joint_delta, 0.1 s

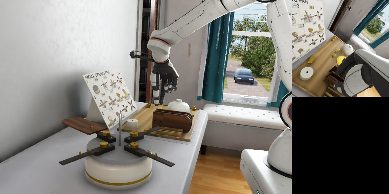R joints 33 17 104 -60 60 76, 488 -411 153, 1 2 -100, -17 -98 -2, 18, tips 21 47 176, 34 86 178, 9 86 178, -14 57 93, -31 55 85. Torso joints 417. Base. Camera 439 729 432, 9 -97 -23, -99 -10 5

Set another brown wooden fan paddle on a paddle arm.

R565492521501447483501t500500501i500500500m500500500l500500500 B500500500
